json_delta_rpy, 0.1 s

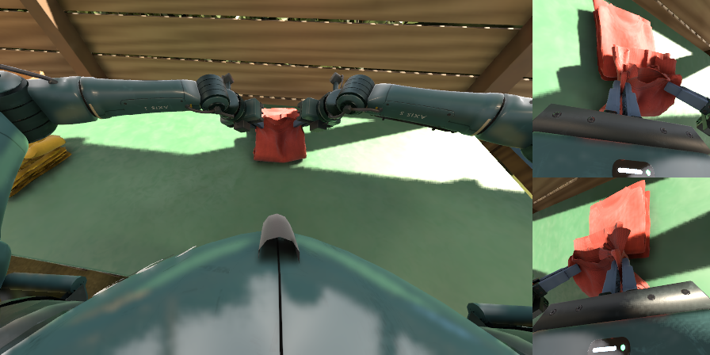R 594 -76 100, 54 42 -72, 24 -91 -35, 6. L 587 53 96, 55 -40 -73, -19 -91 36, 6. Base. Head 3 52. Camera 105 4 437, 62 3 -78, 5 -100 0

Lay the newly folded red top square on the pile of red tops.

{"right": {"position": {"x": 6.1, "y": 0.4, "z": 0.0}, "rotation": {"roll": 0.0, "pitch": -0.2, "yaw": 0.0}, "grip": 0.06}, "left": {"position": {"x": 6.2, "y": 0.2, "z": 0.0}}}
